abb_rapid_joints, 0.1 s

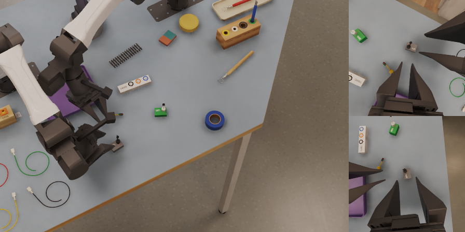R joints 4 22 100 57 59 91, 414 -149 72, -2 51 -86, 100 6 1, 43. L joints 70 49 58 68 121 -101, 347 -125 68, 51 10 -85, 19 -98 0, 22. Camera 1077 -374 1506, -39 26 -88, 53 85 2
T_ROB_R: MoveAbsJ [4.1,22.2,100.0,56.6,59.1,90.6], vmax, fine, tool0;
T_ROB_R: g_MoveTo 43.0;
T_ROB_L: MoveAbsJ [70.0,49.0,58.0,67.5,120.9,-100.7], vmax, fine, tool0;
T_ROB_L: g_MoveTo 22.2;

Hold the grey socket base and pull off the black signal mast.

T_ROB_R: MoveAbsJ [4.5,24.0,101.6,53.5,58.8,90.9], vmax, fine, tool0;
T_ROB_L: MoveAbsJ [69.8,47.7,61.5,65.1,120.6,-101.1], vmax, fine, tool0;
